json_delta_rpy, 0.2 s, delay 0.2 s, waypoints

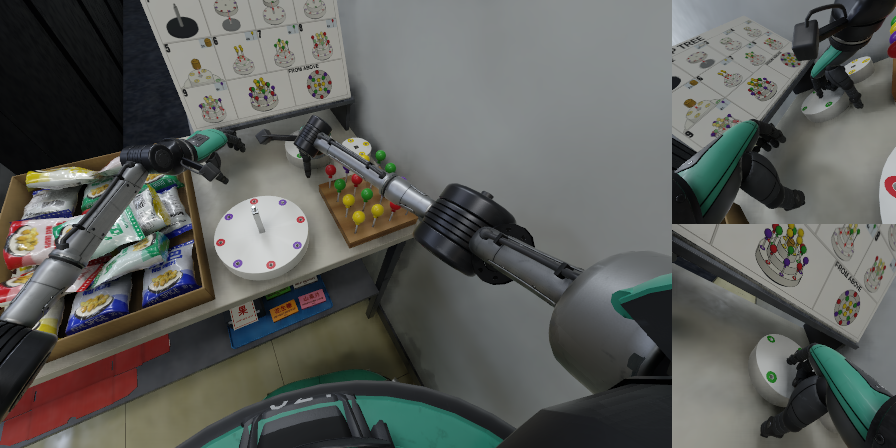R 697 -72 5, 18 1 -98, 97 -18 17, 63, tips 15 -6 124, 14 101 125, 6 44 75, -10 40 66, -22 39 59. L 665 122 46, 30 -18 -94, -79 50 -35, 76, tips 15 -1 125, 21 -92 125, 4 -93 125, -12 -93 121, -27 -94 107. Base. Camera 109 -16 524, 56 -13 -82, -21 -98 2

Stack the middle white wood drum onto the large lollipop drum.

{"right": {"position": {"x": -36.5, "y": 6.5, "z": -4.1}, "rotation": {"roll": 0.1, "pitch": 1.0, "yaw": -0.2}, "grip": 0.62, "thumb": {"thumb_x": 0.0, "thumb_y": 0.5, "thumb_z": 0.0}, "index": {"index_x": 0.4, "index_y": -9.0, "index_z": 1.6}, "middle": {"middle_x": 0.0, "middle_y": 0.2, "middle_z": -0.6}, "ring": {"ring_x": -0.1, "ring_y": -0.7, "ring_z": -0.4}, "little": {"little_x": 0.2, "little_y": 0.0, "little_z": -0.1}}, "left": {"position": {"x": 0.1, "y": -0.2, "z": -0.1}, "rotation": {"roll": 0.0, "pitch": 0.2, "yaw": -0.1}, "grip": 0.80, "thumb": {"thumb_x": 0.2, "thumb_y": 0.6, "thumb_z": -0.3}, "index": {"index_x": 0.0, "index_y": 0.8, "index_z": 0.5}, "middle": {"middle_x": 0.0, "middle_y": 0.6, "middle_z": 0.0}, "ring": {"ring_x": -0.1, "ring_y": -0.7, "ring_z": 0.0}, "little": {"little_x": 0.2, "little_y": -0.3, "little_z": -0.4}}}
